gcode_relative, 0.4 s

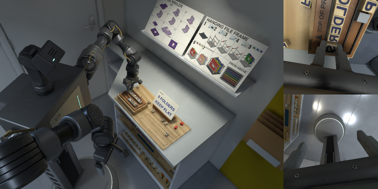R 371 -110 434, 0 0 -100, 0 -100 0, 110. L 186 584 93, -7 -11 -99, -54 -83 13, 21. Camera 597 -426 1223, -20 65 -73, 94 33 3

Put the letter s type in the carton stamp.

T2 G91 G1 X1.9 Y-2.8 Z-4.5 A4.4 B-2.7 C0.3 S16.1
